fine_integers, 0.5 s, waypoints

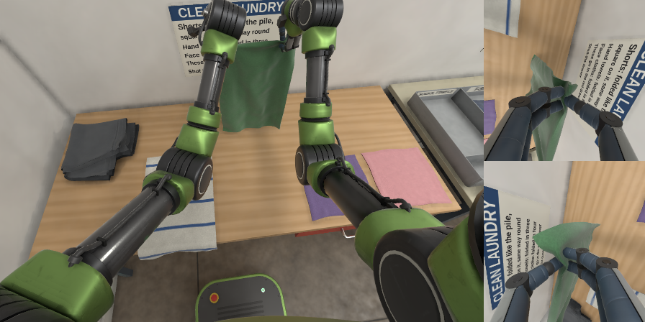R 793 -244 1282, 48 -1 -88, -85 -25 -46, 0, tips 0 -8 142, 12 6 144, -12 8 145. L 794 -39 1281, 48 0 -88, 87 14 47, 0, tips 0 7 142, 12 -8 144, -12 -8 144. Base. Head -8 58. Camera 104 -11 1708, 52 -7 -85, -14 -99 0
79290,-24351,128159,-22023,17066,-5665,0,0,-782,14203,1152,621,14432,-1152,758,14488,79375,-3852,128092,17937,20572,4542,0,0,742,14232,1151,-826,14435,-1152,-787,14391,0,0,0,-1396,10118

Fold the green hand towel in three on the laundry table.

87306,-24085,127097,-21599,16720,-6355,0,0,870,13340,1152,-676,13788,-1151,-698,13800,87436,-3728,127014,17601,20042,5040,0,0,-1055,13233,1152,557,13827,-1152,458,13874,0,-11,-1,-1398,10116
